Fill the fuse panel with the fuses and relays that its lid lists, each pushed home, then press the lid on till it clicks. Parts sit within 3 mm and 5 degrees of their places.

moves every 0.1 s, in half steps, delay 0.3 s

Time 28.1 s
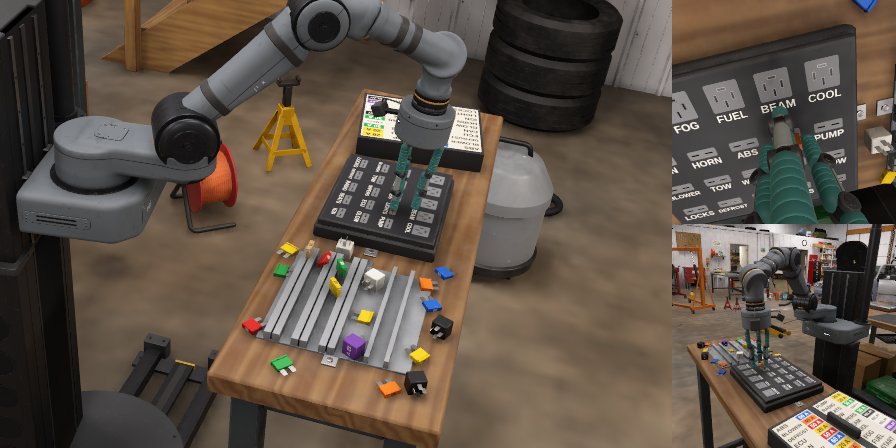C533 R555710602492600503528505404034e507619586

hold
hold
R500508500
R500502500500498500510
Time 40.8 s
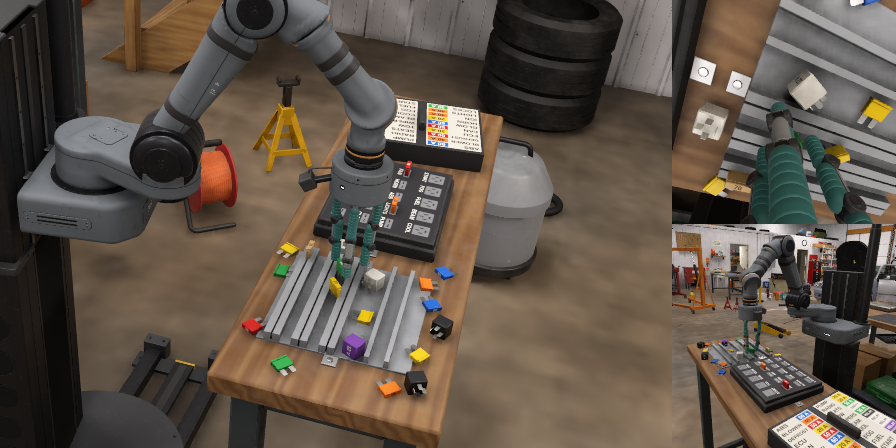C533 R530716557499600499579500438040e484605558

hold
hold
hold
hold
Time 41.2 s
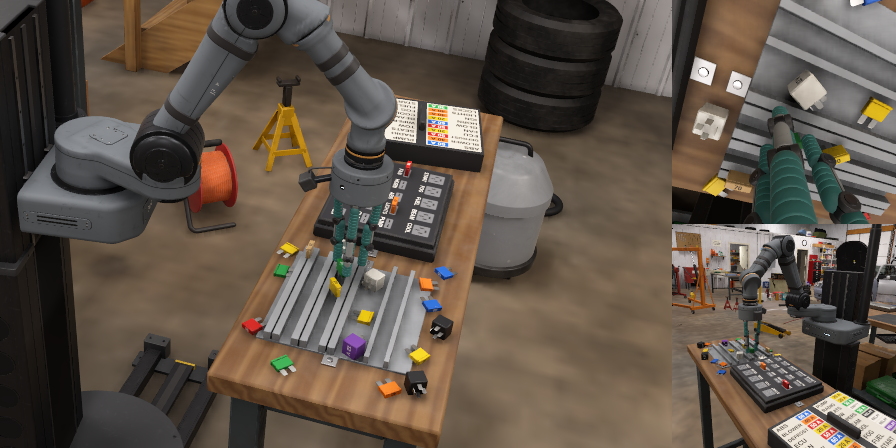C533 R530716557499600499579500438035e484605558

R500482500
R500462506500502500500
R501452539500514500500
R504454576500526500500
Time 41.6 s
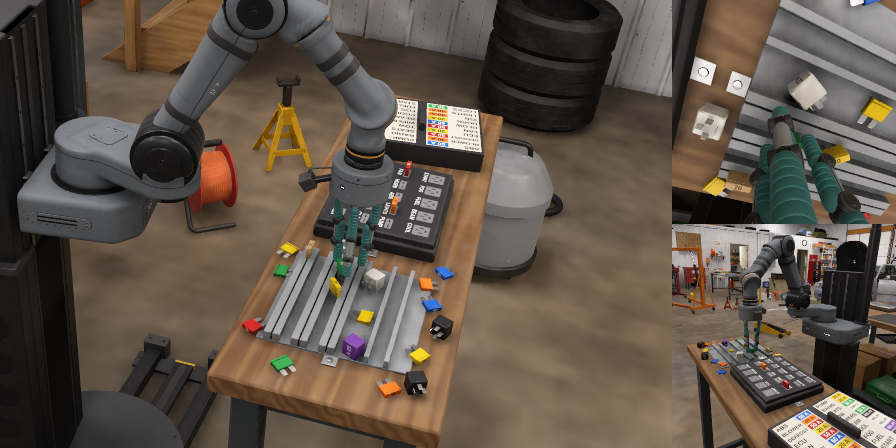C533 R530716557499600499579500438034e484605558

R505464607498536501500
R506476624501542502500
R507488627502544501500
R507494625502544499500
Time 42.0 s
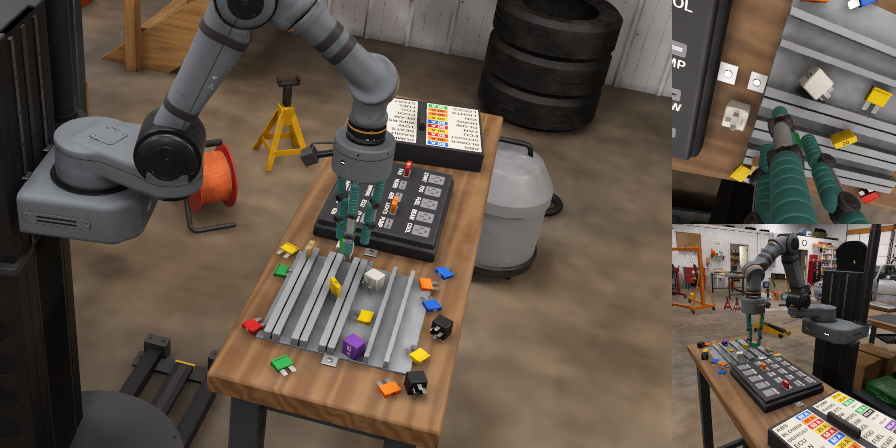C533 R530707565500600499572500431034e480603563

R505500611502540499500
R502506598502534499500
R503512564502524499500
R502514533502514499500
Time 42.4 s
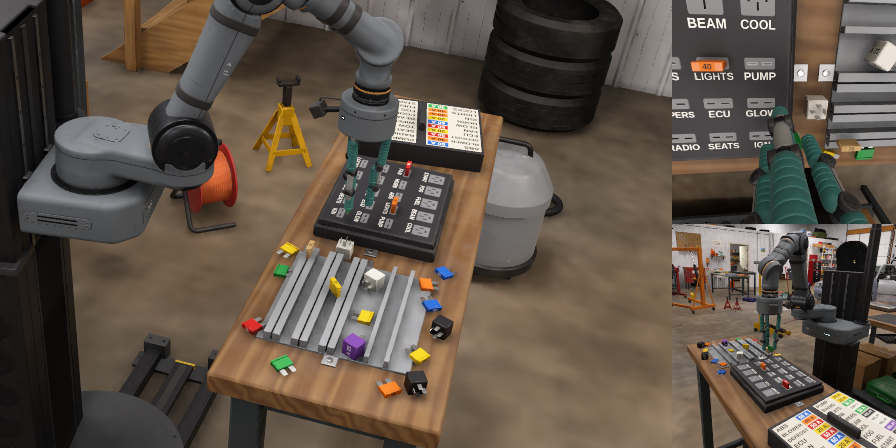C533 R532703592499600499546500411034e482603578

R502508512
R501502502
hold
hold
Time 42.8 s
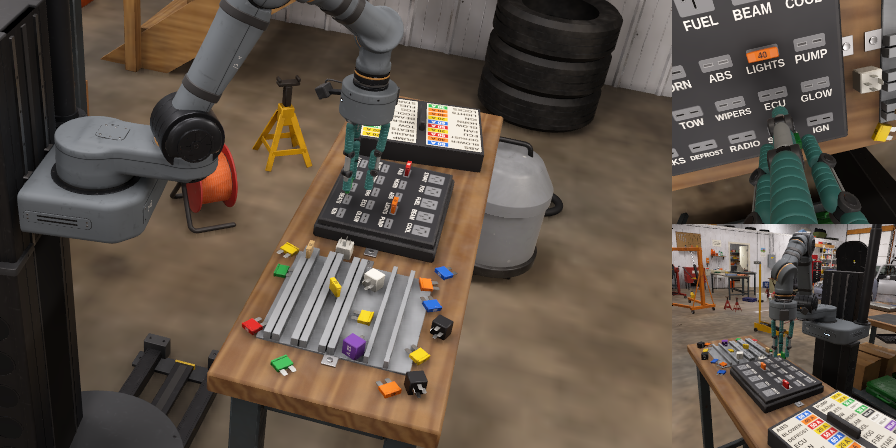C533 R532705608499600499529499404034e485604587

R500502500
R500504500
R500508500
R500510500
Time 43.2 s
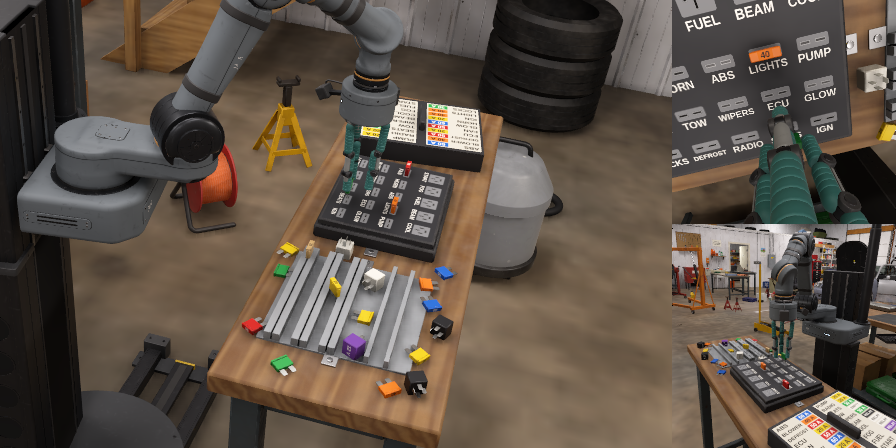C533 R533706608499600500528500404034e485604587

R500512500
R500512500
R500512500
R500510500499498498500
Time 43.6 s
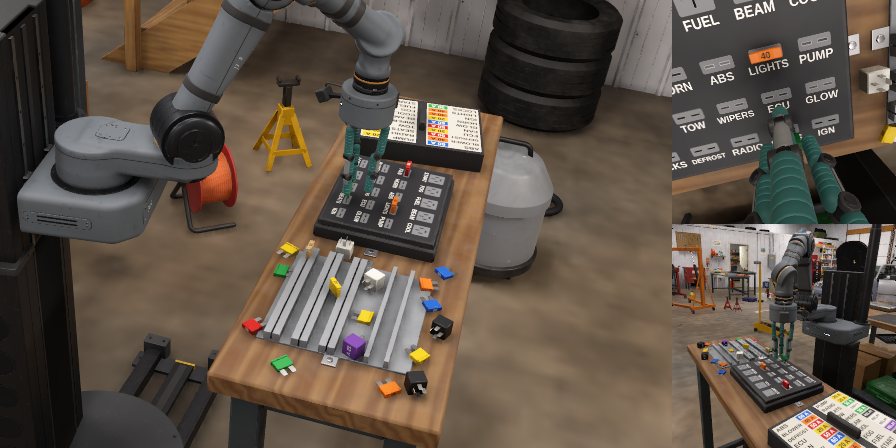C533 R533707608499600500528500404034e486605587

R500512500
R500514500
R500516500
R500520500
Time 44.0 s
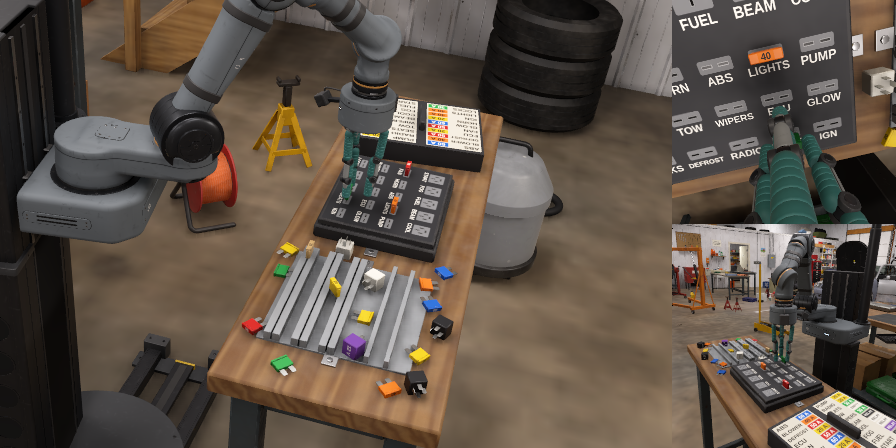C533 R532709608499600500529500404034e487605588

R500522500
R502522499
hold
hold
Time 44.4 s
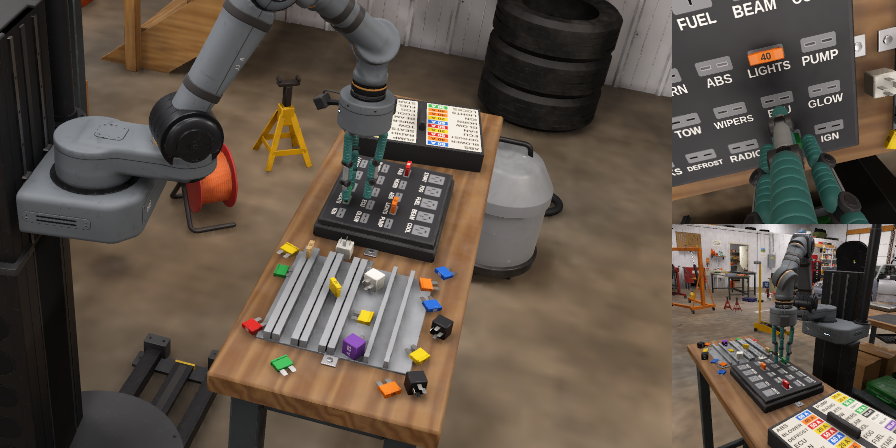C533 R532711608500600500529500404034e487605588

R502510499
R502504499500500500510
R500502500500500500506
R500500500
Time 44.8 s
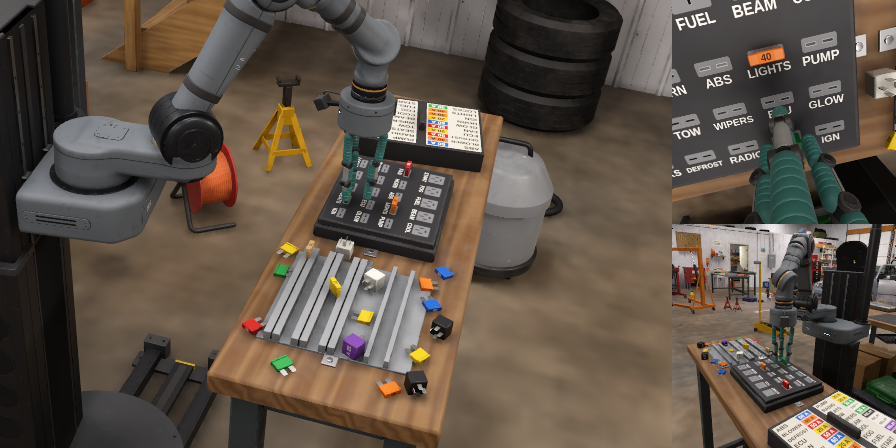C533 R532711608499600500529500404034e488606588

hold
R500496500
R501480498499498498500
R500462487499496498504
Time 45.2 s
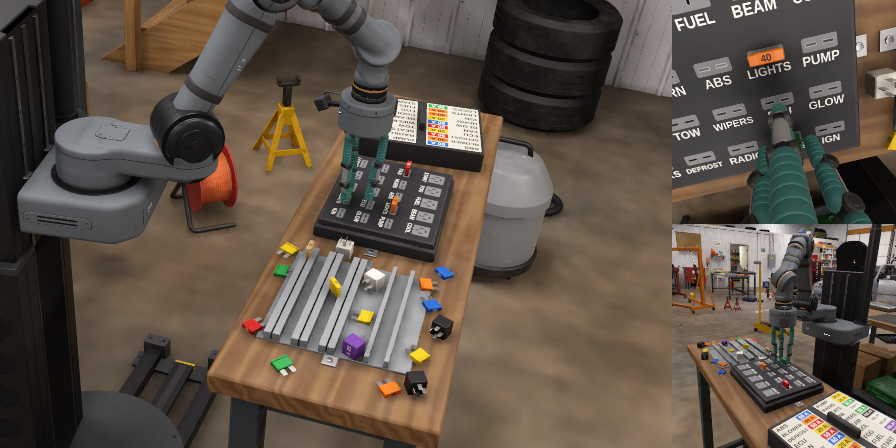C533 R533711608499600500529500404041e487606588

R496458451500486500500
R494468410501474502500
R492486383501466502500
R489500376500462500500
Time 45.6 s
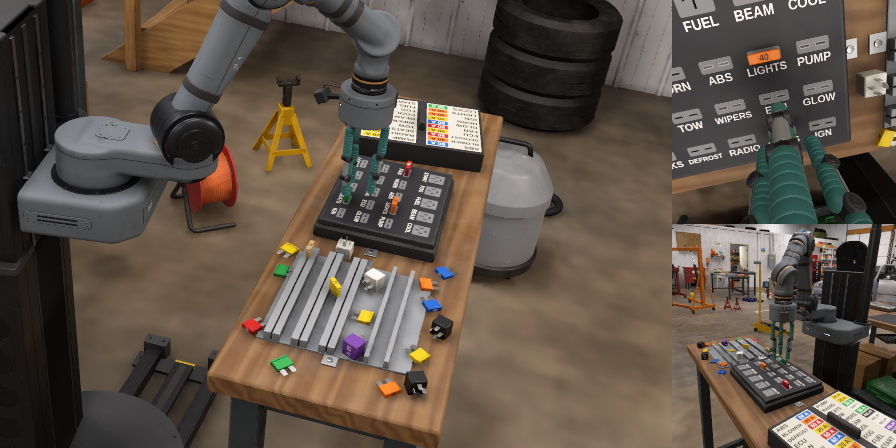C533 R532706606500600499532499405045e485604587

R490508378498462501500
R490510378498462501500
R492514377498462501500
R493516379498464501500
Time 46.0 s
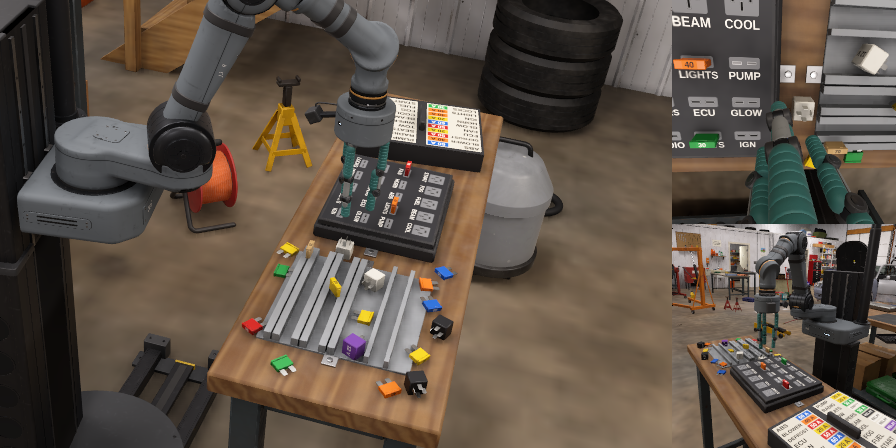C533 R530703581500600500555500416045e479602573

R491518394498468501500
R492520412498472501500
R495522443498480501500
R499520469498490501500
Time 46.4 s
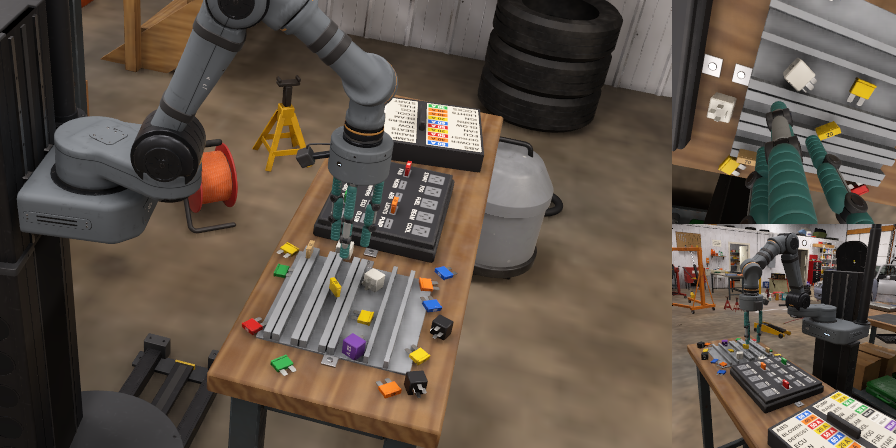C533 R528706555500600500576500434045e478602559

R501512489
hold
hold
hold
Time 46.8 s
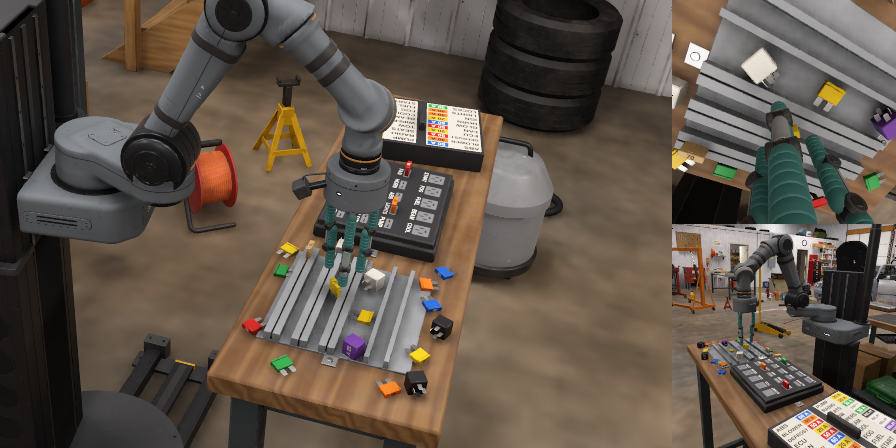C533 R527711544499600500583501444045e479604551

R500500500
R500502500
R500512500
R498522501
R498524501
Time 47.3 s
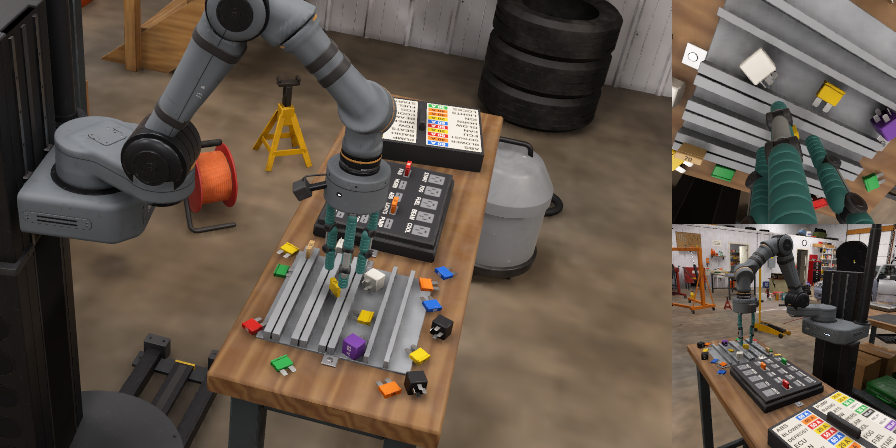C533 R528711544499600499583500444045e479604551

R498520501
R500510500
hold
R500500500
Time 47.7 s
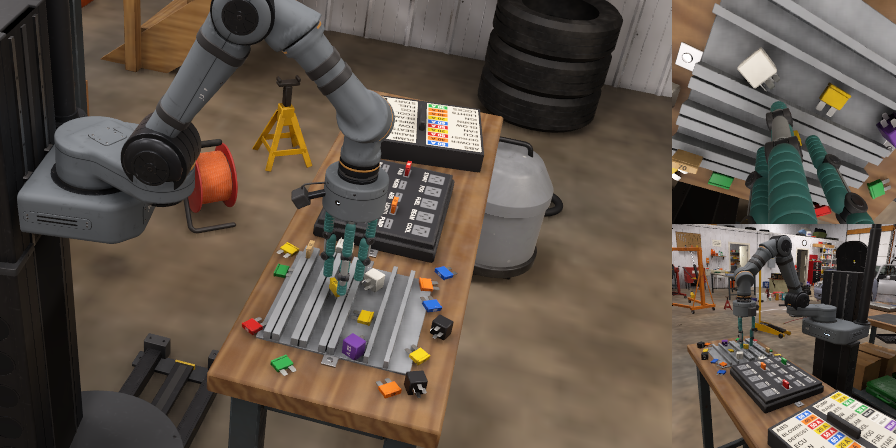C533 R527715544499600499583500444045e481605551

R500500500502500499478
hold
hold
hold
hold
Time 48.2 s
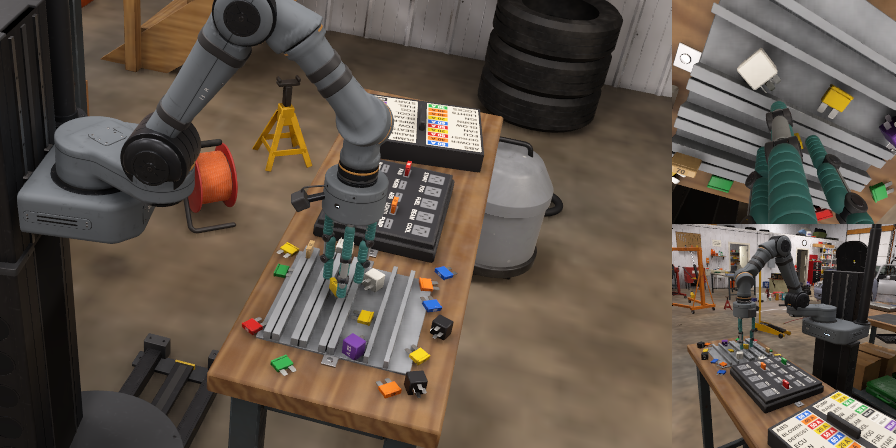C533 R527716544499600500583500444044e482605550

hold
hold
hold
hold
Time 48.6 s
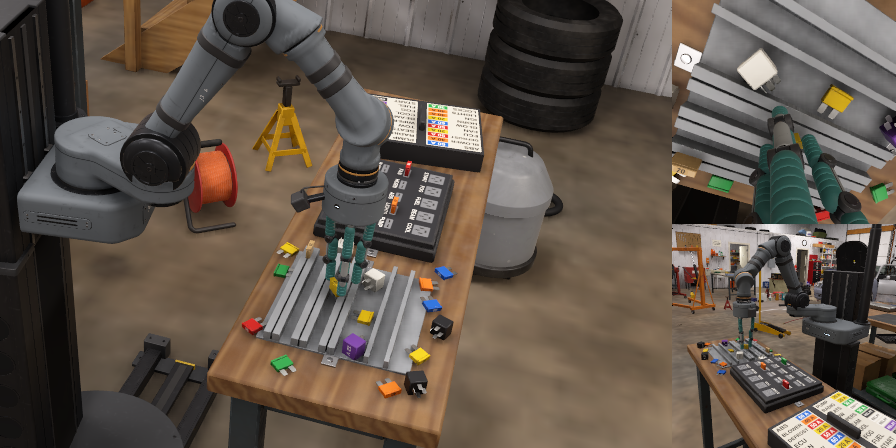C533 R527716544499600500583501444035e482605550

hold
R500484500
R501468504
R511458524500510500500
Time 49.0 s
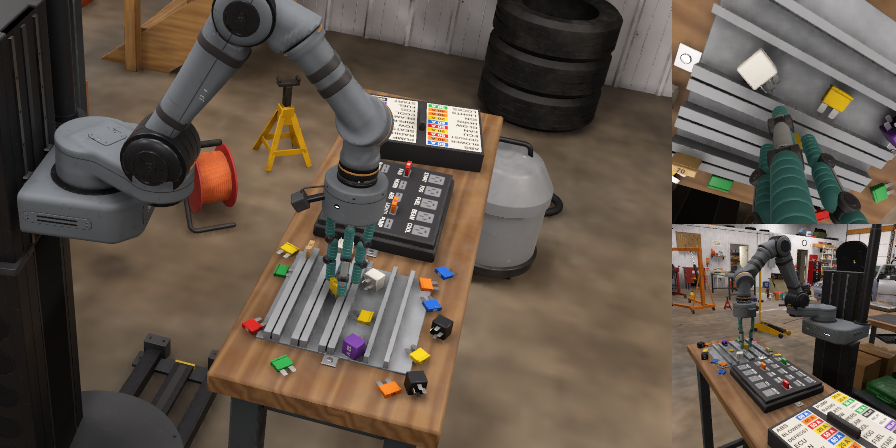C533 R527716544499600500583501444034e482605550

R525456549498520501500
R539462574498530501500
R549474592500538500500
R553484599500542500500
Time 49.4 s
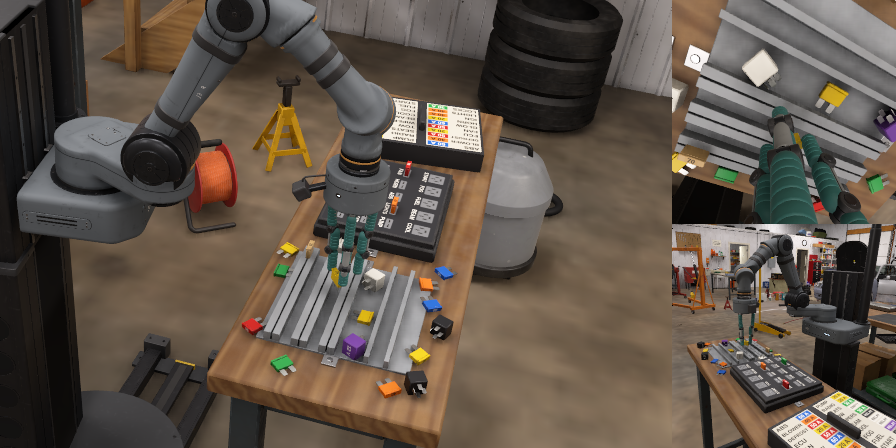C533 R528710545500600500581500442034e479604552

R551492599500542500500
R550496598502540499500
R550498596501540498500
R544502583501536498500
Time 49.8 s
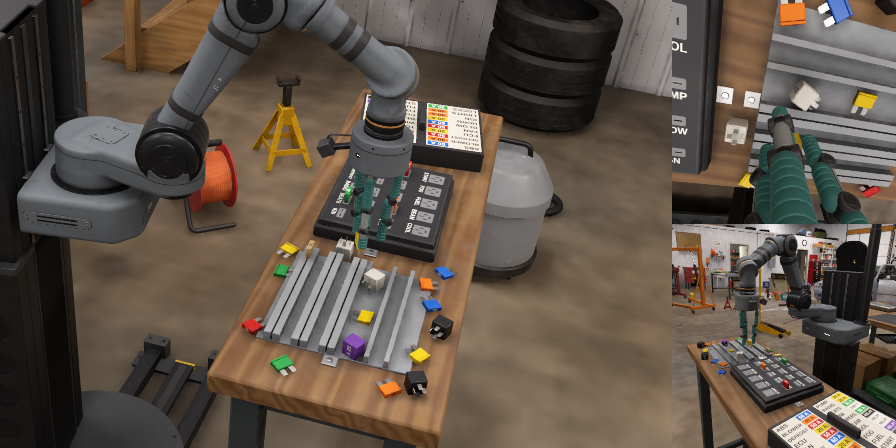C533 R538704564499600499563500422034e485605563

R535508567499528498500
R523512543501518498500
R513514523501510498500
R504508507
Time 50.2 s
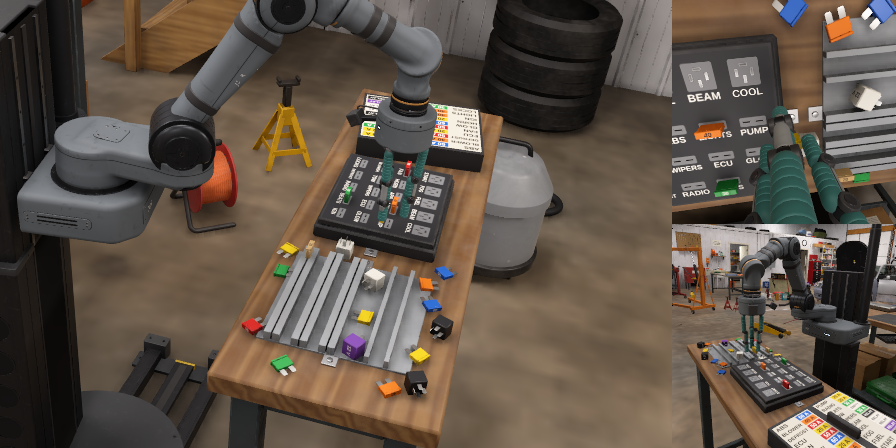C533 R548703584499600499537500407034e495609575

hold
R500500500
hold
hold
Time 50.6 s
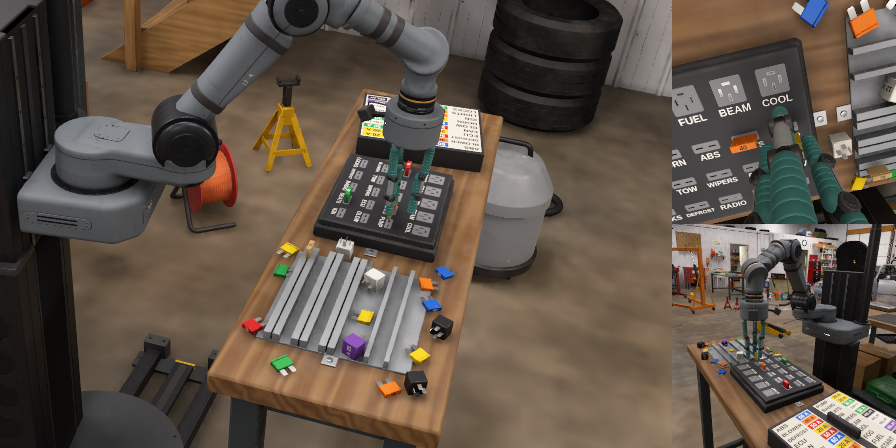C533 R552706591499600500529500404034e498611580

R500502500
R499506498500502500500
R499510498
R500510500
R501510502
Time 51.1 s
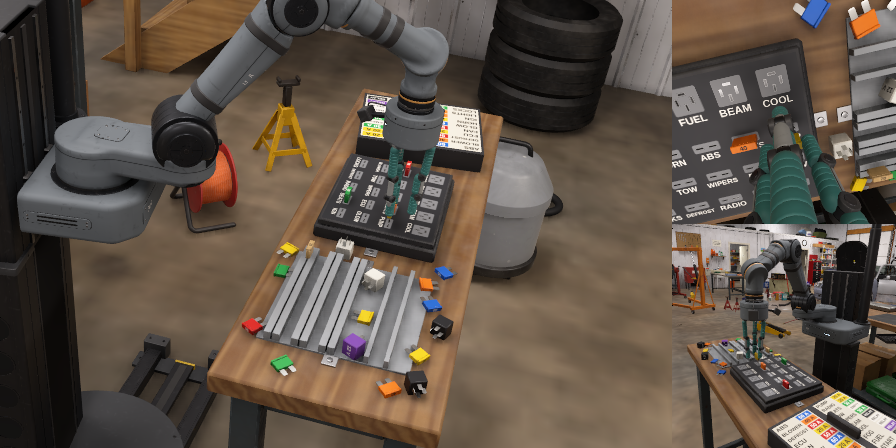C533 R552706591500600500529500404034e498611580

R498510501
R500512500
R500512500
R500516500
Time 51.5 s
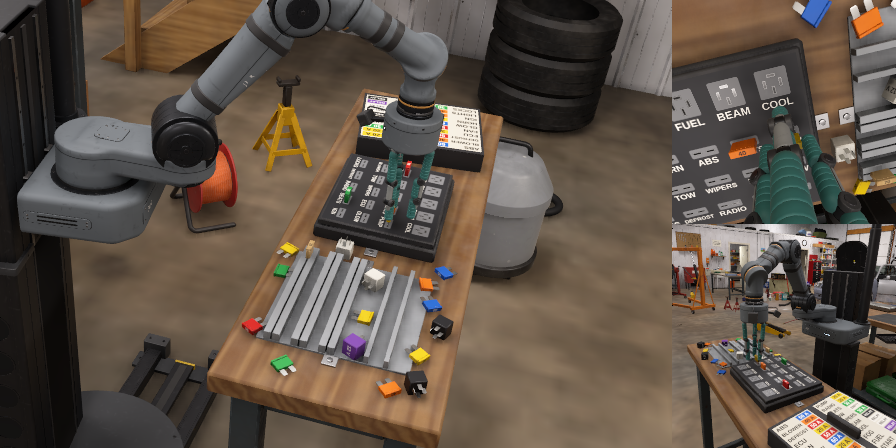C533 R552708590500600500528500404034e499612580

R500516500
R500518500
R500522500
R500524500
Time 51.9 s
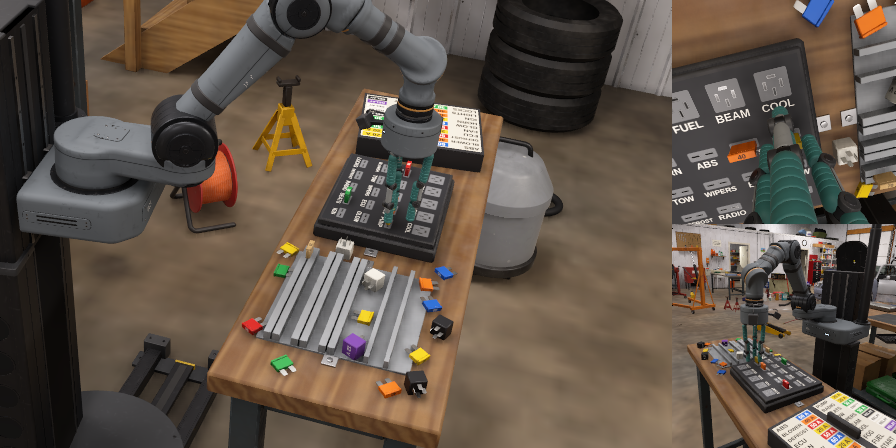C533 R552710590500600500528500404034e499612580

R500520500
hold
hold
R500510500
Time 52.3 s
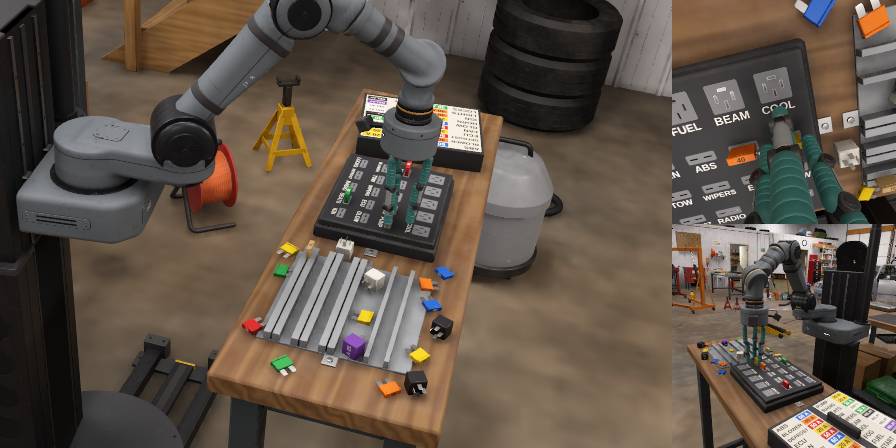C533 R552711591500600500528500404034e500612580

R500502500500500500510
R500502500500500500506
R500500500
hold
R500494500
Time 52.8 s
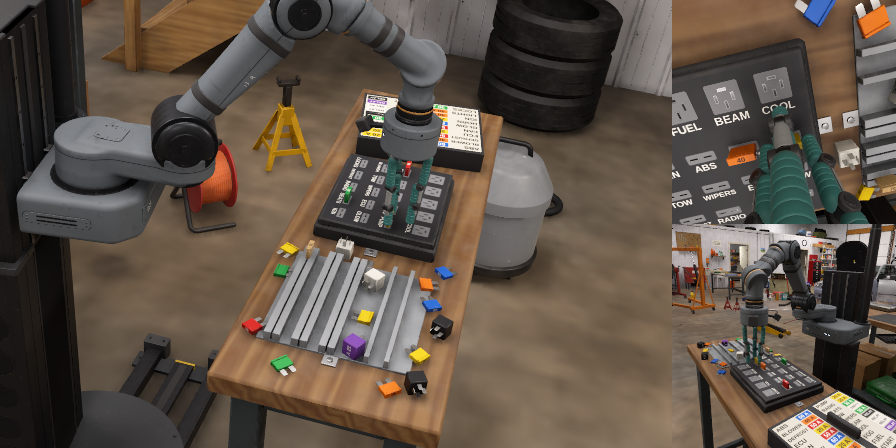C533 R552711591500600500528500404035e499612580

R501478498500498500500
R500462487498492501503
R501462448496468501500
R503474407494442500500
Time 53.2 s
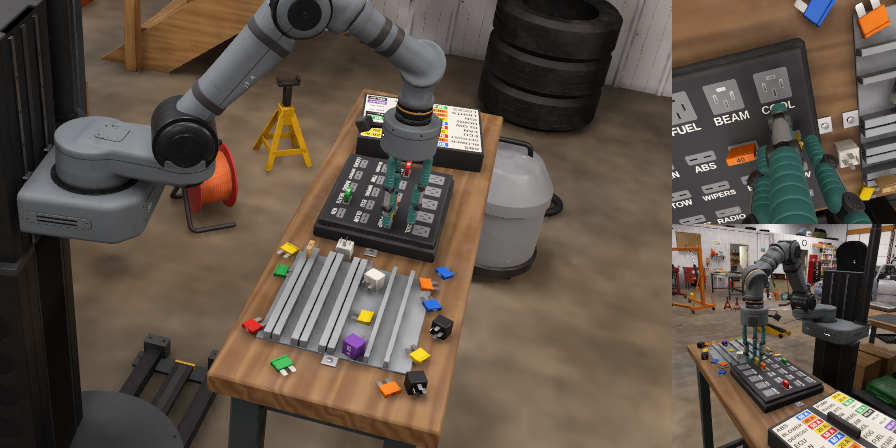C533 R552711590500600500528500404041e499612580

R505490379494428500500
R504504375492422502500
R506510375491420505500
R507514377491420505500
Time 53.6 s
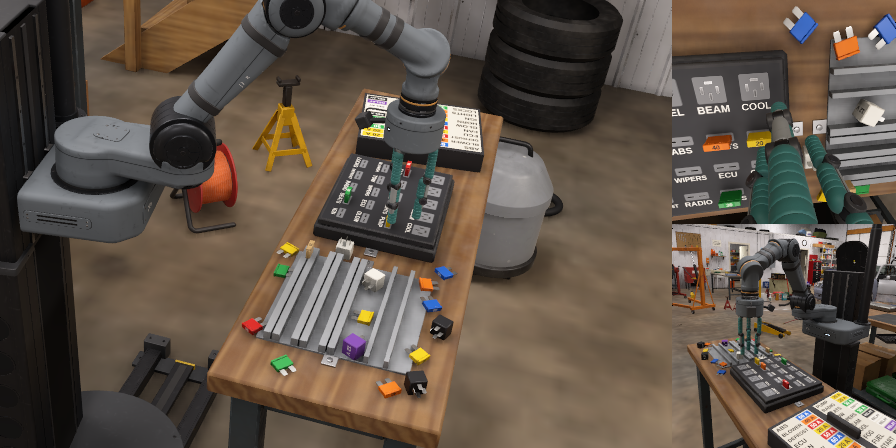C533 R552704583500600498544498410044e497610574

R506516375491420505500
R504514375491420505500
R504514375491420505500
R506514375490422507500
